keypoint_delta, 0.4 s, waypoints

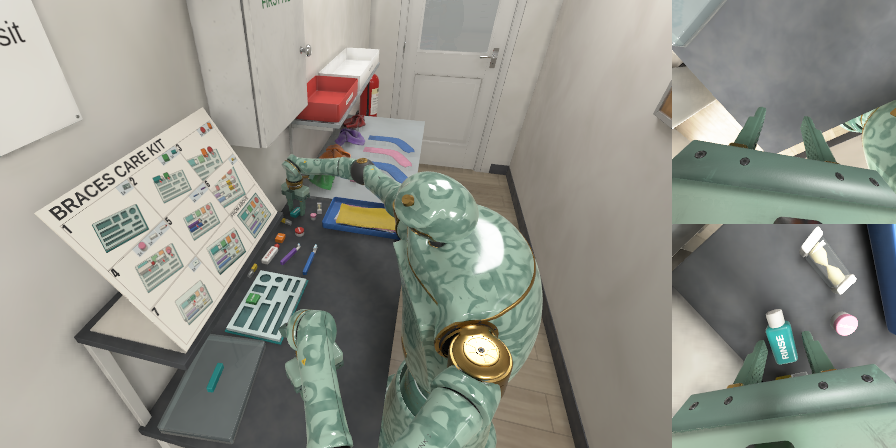R -163 866 1245, 0 100 -1, 85 -1 -53, 49. L -40 764 412, 2 100 2, 84 -2 53, 50. Base. Camera 887, 0 60 80, 100 0 0

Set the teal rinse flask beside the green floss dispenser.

R499500500506500497496500504 L500500500 B500500500
